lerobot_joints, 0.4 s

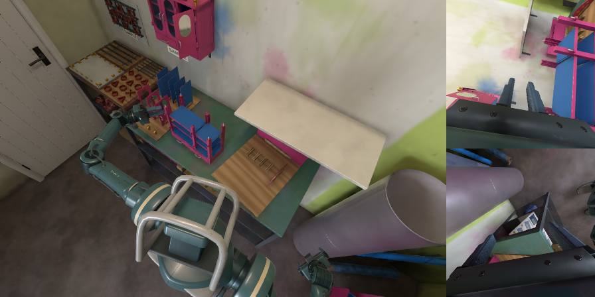R joints -48 53 44 135 59 -76 -54, 305 -421 169, 42 0 -91, -85 34 -39, 110. L joints 57 98 -78 68 -158 -71 -21, 429 578 386, 79 -61 4, 5 -1 -100, 26. Torso joints 491. Base. Camera 10 -94 1234, 43 27 -86, 58 -81 3
{"right_j1.pos": -48.5, "right_j2.pos": 52.6, "right_j3.pos": 43.9, "right_j4.pos": 135.2, "right_j5.pos": 59.1, "right_j6.pos": -75.6, "right_j7.pos": -53.9, "right_grip.pos": 100, "left_j1.pos": 56.7, "left_j2.pos": 98.5, "left_j3.pos": -78.3, "left_j4.pos": 68.4, "left_j5.pos": -158.1, "left_j6.pos": -70.9, "left_j7.pos": -21.1, "left_grip.pos": 23, "t1.pos": 491.3, "forward.pos": 0.0, "left.pos": 0.0, "turn_left.pos": 0.0}

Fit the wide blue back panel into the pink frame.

{"right_j1.pos": -48.4, "right_j2.pos": 52.6, "right_j3.pos": 43.8, "right_j4.pos": 135.3, "right_j5.pos": 59.0, "right_j6.pos": -75.7, "right_j7.pos": -53.8, "right_grip.pos": 100, "left_j1.pos": 56.6, "left_j2.pos": 98.3, "left_j3.pos": -78.4, "left_j4.pos": 68.1, "left_j5.pos": -158.0, "left_j6.pos": -71.1, "left_j7.pos": -21.1, "left_grip.pos": 23, "t1.pos": 491.3, "forward.pos": 0.0, "left.pos": 16.5, "turn_left.pos": -0.5}
